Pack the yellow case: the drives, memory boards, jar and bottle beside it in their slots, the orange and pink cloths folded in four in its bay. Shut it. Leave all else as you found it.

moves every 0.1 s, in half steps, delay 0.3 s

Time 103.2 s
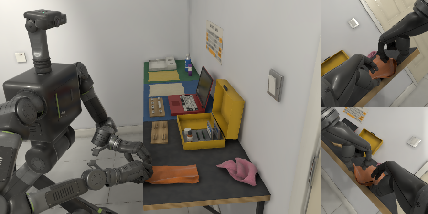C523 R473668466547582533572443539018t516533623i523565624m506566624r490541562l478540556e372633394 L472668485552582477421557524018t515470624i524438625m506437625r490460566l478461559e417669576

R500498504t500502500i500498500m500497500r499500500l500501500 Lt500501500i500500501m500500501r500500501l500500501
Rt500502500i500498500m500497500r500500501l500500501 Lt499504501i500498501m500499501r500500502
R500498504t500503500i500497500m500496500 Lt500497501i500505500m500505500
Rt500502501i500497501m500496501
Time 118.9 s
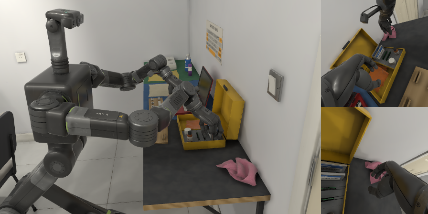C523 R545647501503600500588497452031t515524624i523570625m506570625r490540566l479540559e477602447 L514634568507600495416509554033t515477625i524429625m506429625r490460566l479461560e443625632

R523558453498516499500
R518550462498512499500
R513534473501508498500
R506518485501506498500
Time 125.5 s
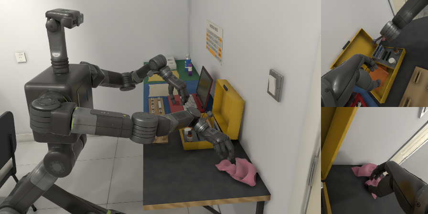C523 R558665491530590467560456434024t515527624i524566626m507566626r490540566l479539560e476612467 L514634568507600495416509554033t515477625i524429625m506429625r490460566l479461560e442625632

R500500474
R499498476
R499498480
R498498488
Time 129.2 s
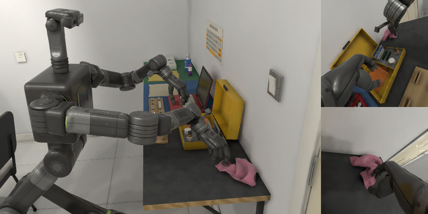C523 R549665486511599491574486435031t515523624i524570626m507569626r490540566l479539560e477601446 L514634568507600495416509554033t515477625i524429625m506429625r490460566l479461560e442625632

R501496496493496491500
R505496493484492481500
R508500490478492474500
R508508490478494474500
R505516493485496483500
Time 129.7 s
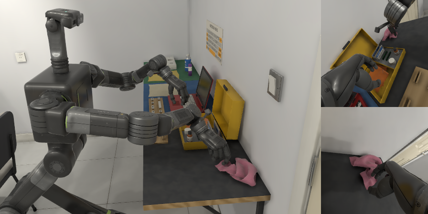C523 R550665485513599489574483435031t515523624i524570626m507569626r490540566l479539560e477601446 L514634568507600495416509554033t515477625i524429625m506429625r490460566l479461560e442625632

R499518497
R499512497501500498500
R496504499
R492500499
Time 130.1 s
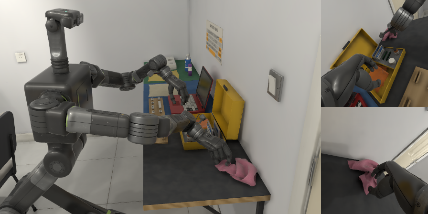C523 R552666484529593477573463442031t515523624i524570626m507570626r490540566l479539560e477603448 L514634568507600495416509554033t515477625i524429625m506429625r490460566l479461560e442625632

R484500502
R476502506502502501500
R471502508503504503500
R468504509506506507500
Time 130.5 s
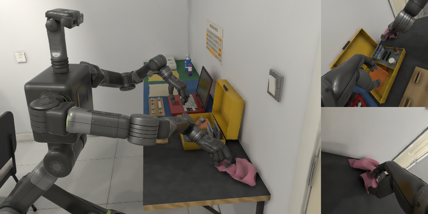C523 R552668484529593477573463442031t515523624i524570626m507570626r490540566l479539560e477604448 L514634568507600495416509554033t515477625i524429625m506429625r490460566l479461560e442625632

R468504509507506509500
R471504508510504513500
R474502505510504513500t500496501
R480500503509504510500t499494501
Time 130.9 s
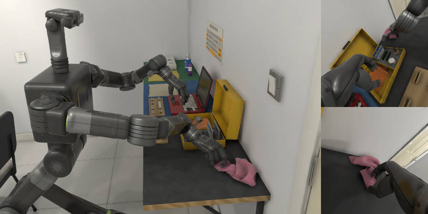C523 R547669485527594478572465440029t515526624i524570626m507570626r490540566l479539560e477604447 L514634568507600495416509554033t515477625i524429625m506429625r490460566l479461560e442625632

R484500502507504509500t499493501
R491500501504504506500
Rt499493501
Rt498493501
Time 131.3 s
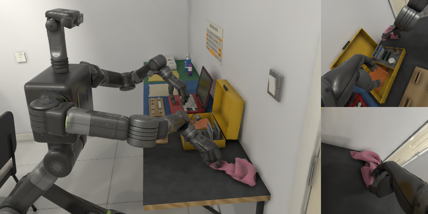C523 R542669487519597484572475436027t516527624i524570626m507570626r490540566l479539560e477604445 L514634568507600495416509554033t515477625i524429625m506429625r490460566l479461560e442625632

hold
Rt498492501
R498500499503492503500
R502502501509478510500
R504502500513468516500t499492501
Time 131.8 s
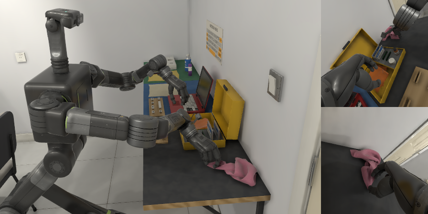C523 R541669487517597485572478434029t515526624i524570626m507570626r490540566l479539560e477604445 L514634568507600495416509554033t515477625i524429625m506429625r490460566l479461560e442625632

R506504500512464518500
R506504500510466517500t499492501
R506504502509474515500
R502502501507484509500
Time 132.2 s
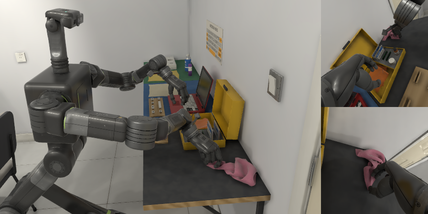C523 R542670488511599493582487444030t515524624i524570626m507569626r490540566l479539560e476602441 L514634568507600495416509554033t515477625i524429625m506429625r490460566l479461560e442625632

Rm500501500
hold
Rt500494501
R499500497500500500500t500495501
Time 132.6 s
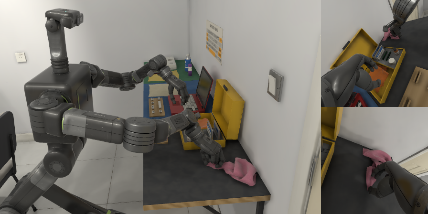C523 R543670488503600499590497457032t514523624i524569625m507569626r490540566l479539560e475601436 L514634568507600495416509554033t515477625i524429625m506429625r490460566l479461560e442625632

hold
Rt501496501i500501500
Rt501497501
R498504499t501497500
R498506499t501502500i500499500m500498500
Rt501506499l500500499
Rt501511498i500497499m500496499r500500498l500501498
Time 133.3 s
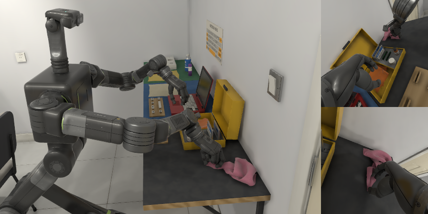C523 R543670488502600499590498457033t515522625i524570625m507570625r490540566l479539560e475601436 L514634568507600495416509554033t515477625i524429625m506429625r490460566l479461560e442625632

Rt502515497i499495499m500495498r500500497l501500497
Ri499495499r500500497l501501497
R502502494500500500500t502512497r500500497
R500502494i500497500m500498500r500500497l501500498
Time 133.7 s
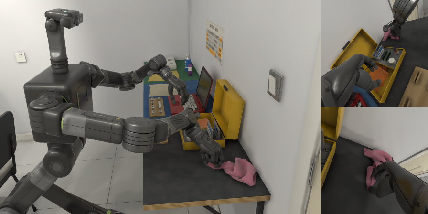C523 R542670489502600499591498458027t514525624i524567625m507566625r490540565l478539559e475601436 L514634568507600495416509554033t515477625i524429625m506429625r490460566l479461560e442625632

Rr500500497l500500498
R497504497t500502500i500498500m500498500r500500497l500500498
Rt500502500i500497500l500500498
Rt500502500m500498500r500501497l500501498
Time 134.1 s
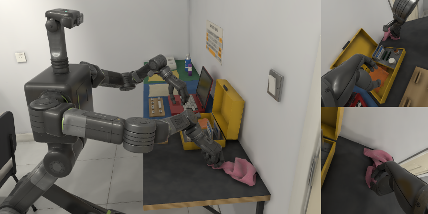C523 R543671489502600500591498458010t516538621i523563624m507563624r490540561l479540555e475602436 L514634568507600495416509554033t515477625i524429625m506429625r490460566l479461560e442625632

Rt500502500l500501498
Rt500502500i499496499m500498500
Rt500502500r499501499l500501499
Rt500502500i499496499m500498500l500501499
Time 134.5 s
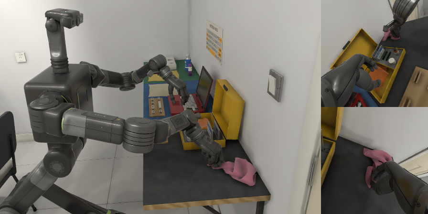C523 R543671488502600500591498458006t516540621i524562625m507561624r490541558l479540553e475602436 L514634568507600495416509554033t515477625i524429625m506429625r490460566l479461560e442625632

Ri500495499r500502499
hold
Rt500502499m499498499
R496504499i499495499
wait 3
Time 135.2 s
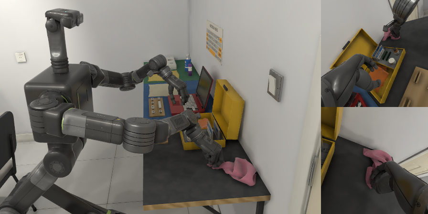C523 R543671488502600500590498457001t516543621i524561625m506558623r490543556l478542551e475602436 L514634568507600495416509554033t515477625i524429625m506429625r490460566l479461560e442625632

hold
Rt500505498i499493498m500497499
R496502499t501508497i499492497m500496498
R496500499m500496499
R496494499t500506498i499494498
R496488499
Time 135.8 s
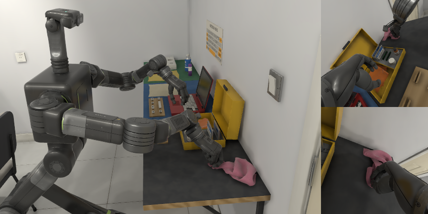C523 R543671488502600500590498457000t516545620i523560625m506556623r490543556l478542551e475602436 L514634568507600495416509554033t515477625i524429625m506429625r490460566l479461560e442625632

R499484497t500505498i499495499m500496499
R499482497t500506498
R499482497i499494498m500496498
R499486497t500507497m500496498
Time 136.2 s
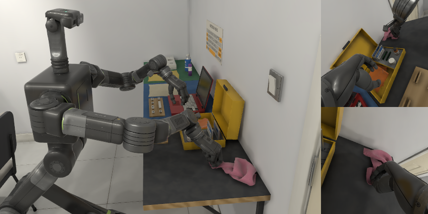C523 R542670488502600499591498458000t517549620i523556623m506555623r490543556l478542551e475601436 L514634568507600495416509554033t515477625i524429625m506429625r490460566l479461560e442625632

R499490497i499493498m500495498
hold
hold
Rt500508497
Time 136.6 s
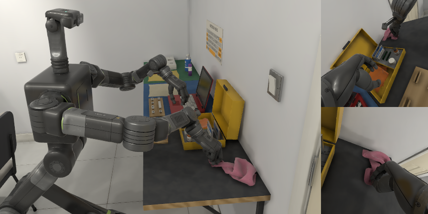C523 R543667488502600499591498458000t517548620i523556624m506554623r490543556l478542551e475600435 L514634568507600495416509554033t515477625i524429625m506429625r490460566l479461560e442625632

hold
R501494498 L498496495497498501500t500498500
R501488496i499493497m500494497 L498496488493496501500t501493499i500503500m500502500r500500499l500500499
R504474495500502500500 L498494478481492503500t500497500i500502500r499500500l500501500
R506460490500506500500 L499494465469486507500t500496499r499500500l500500501
R509446489500506500500t500509496 L499492454459480510500t501491498i500504499m500504499r500500498l500500499
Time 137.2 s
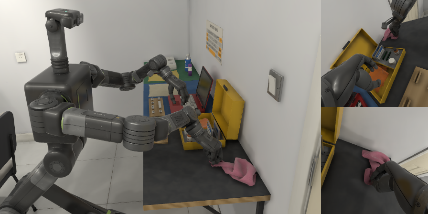C523 R543667488502600499591498458000t517548621i523556624m506554624r490543556l478542551e475599435 L514634568507600495416509553033t515477625i524429625m506429625r490460566l479461560e442625632

R508438486498508499500 L498492447454476512500t500499500i500501500m500501500r501500500l500499500
R505428487499508497500 L496490447454476512500t500496499i500503499m500502499r500500499l500500499
R498418488498510495500 L496492445452476511500t499506501i500499500m500499501r500500501l500500501
R494410489496510494500 L496492445452476511500r500500501
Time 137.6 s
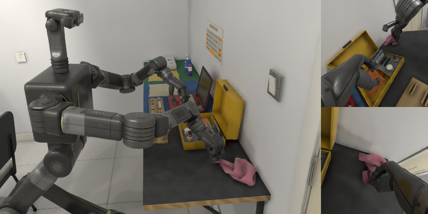C523 R544660487502600499589498455000t517548621i524555624m506554624r490543556l478542551e475596435 L514633562504597477411514543023t515470624i524432625m506432625r490460565l479461560e442629630

R489408491494510493500 L497494443450476512500i500499501
R487404490496512494500 L497494443450476512500
R486402492497512492500 L497496443450474512500
R487406490496512494500 L495496444454476512500
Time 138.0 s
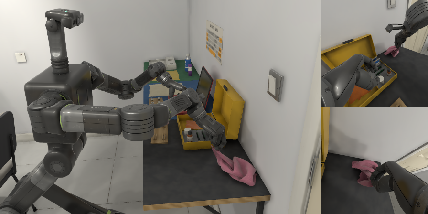C523 R545645485504600497586495450000t517548621i524555624m506554624r490543556l478542551e475588434 L514631550503585448404518523024t515472624i524433625m506432625r490460565l478461560e440637626

R484410491494510493500 L495496444455476510500
R481414493496510494500 L496496447457478511500
R474416494498510495500 L495496444455478510500
R469420496497512497500 L494496450459480510500
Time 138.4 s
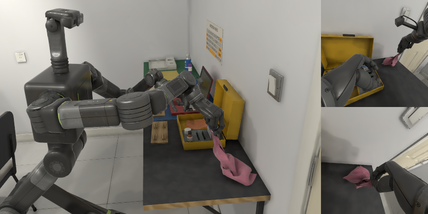C523 R543627483509599494582489443000t517548621i524555624m506554624r490543556l478542551e474578433 L514630538508564423401513501026t515473624i524433626m506432625r490460566l478461560e436648617

R465420497496510499500e485448505 L495496459467482508500
R461422500498510499500e479432509 L497496475479488504500
R461422500498510499500e470416511 L497498486490494503500
R461422500499510497500e466416514
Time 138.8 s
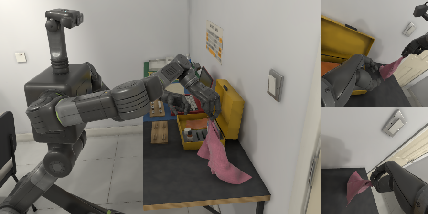C523 R539610482512599491577485438000t517549621i524555624m506554624r490543556l478542551e472570434 L514628527517540410401504484026t515473624i524433626m506432625r490460566l478461560e431660603

R464428498498510499500e464422516
R470442499498508499500e466436514 L498498499500500500500
R479458498498506499500e475454514
R487476499e484476507
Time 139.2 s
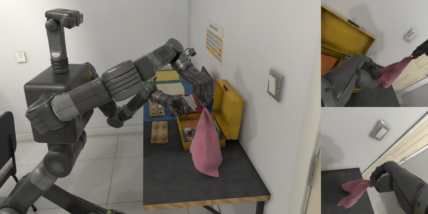C523 R531595482512599489572483433000t517549621i524555624m506554624r490543556l478542551e467555436 L514628523521531407403500478026t515473624i524433626m506432625r490460566l478461560e429664596

Re494490504
hold
hold
hold
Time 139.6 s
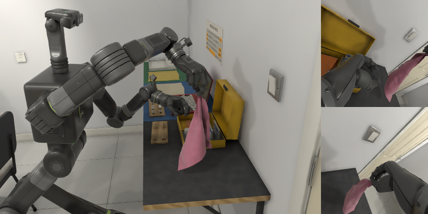C523 R527587481512598487569482430000t517549621i524555624m506554624r490543556l478542551e461545438 L514628523521531407403500478026t515473624i524433626m506432625r490460566l478461560e429664596

hold
L497498501
hold
hold
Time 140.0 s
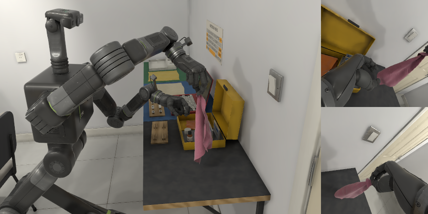C523 R527586481512598487569482430000t517549621i524555624m506554624r490543556l478542551e461545438 L514628523521531407403500478026t515473624i524433626m506432625r490460566l478461560e429664596

hold
hold
hold
hold
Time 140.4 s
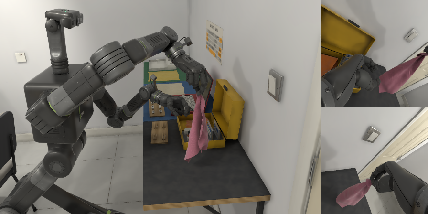C523 R527586481512598487569482430000t517549621i524555624m506554624r490543556l478542551e461545438 L514628524521531407403500478026t515473624i524433626m506432625r490460566l478461560e429664596

hold
hold
hold
hold
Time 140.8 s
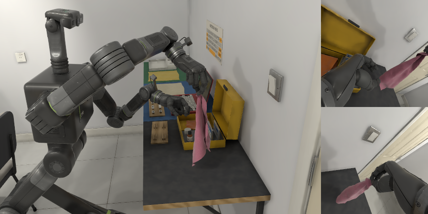C523 R527586481512598487569482430000t517549621i524555624m506554624r490543556l478542551e461545438 L514628524521531407403500478026t515473624i524433626m506432625r490460566l478461560e429664596

hold
hold
hold
hold
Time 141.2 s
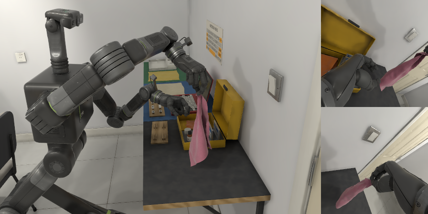C523 R527586481512598487569482430000t517549621i524555624m506554624r490543556l478542551e461545438 L514628524521531407403500478026t515473624i524433626m506432625r490460566l478461560e429664596

hold
hold
hold
hold
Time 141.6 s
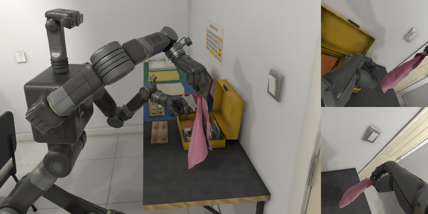C523 R527586481512598487569482430000t517549621i524555624m506554624r490543556l478542551e461545438 L514628524521531407403500478026t515473624i524433626m506432625r490460566l478461560e429664596

hold
hold
hold
hold
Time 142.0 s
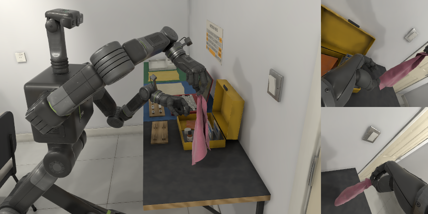C523 R527586481512598487569482430000t517549621i524555624m506554624r490543556l478542551e461545438 L514628524521531407403500478026t515473624i524433626m506432625r490460566l478461560e429664596

hold
hold
hold
hold
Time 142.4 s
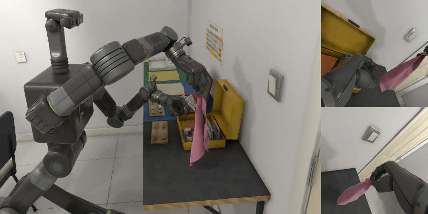C523 R527586481512598487569482430000t517549621i524555624m506554624r490543556l478542551e461545438 L514628524521531407403500478026t515473624i524433626m506432625r490460566l478461560e429664596

hold
hold
hold
hold
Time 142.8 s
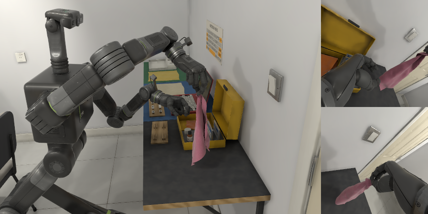C523 R527586481512598487569482430000t517549621i524555624m506554624r490543556l478542551e461545438 L514628524521531407403500478026t515473624i524433626m506432625r490460566l478461560e429664596

hold
hold
hold
hold
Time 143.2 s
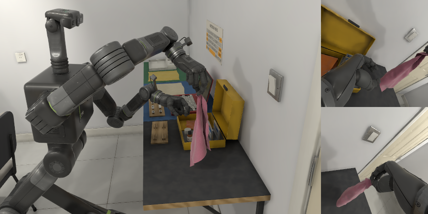C523 R527586481512598487569482430000t517549621i524555624m506554624r490543556l478542551e461545438 L514628524521531407403500478026t515473624i524433626m506432625r490460566l478461560e429664596

hold
hold
hold
hold
